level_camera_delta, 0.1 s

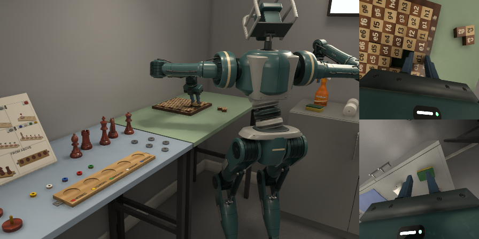R 818 360 1912, 1 100 1, -66 0 75, 34. L 109 512 1940, 22 91 34, 84 0 -54, 28. Base. Camera 1373, 1 31 95, 100 -2 0

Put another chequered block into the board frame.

R500500500 L500502500500500500489 B500500500
